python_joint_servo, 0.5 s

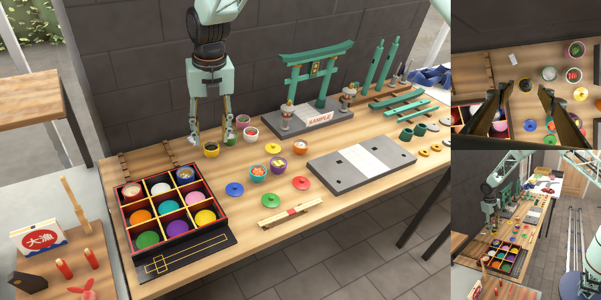R joints 88 56 82 0 42 17, 65 -912 883, 0 0 -100, -97 25 0, 72. Torso joints 188. Base. Camera 349 -229 1468, -33 -68 -66, -90 43 1
arm.servo_j([1.532, 0.979, 1.431, -0.002, 0.732, 0.290])
arm.gripper.move(0.072)
torso.move(0.188)
base.move(0.000, 0.000, 0.000)

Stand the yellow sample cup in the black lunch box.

arm.servo_j([1.531, 1.011, 1.429, -0.002, 0.702, 0.292])
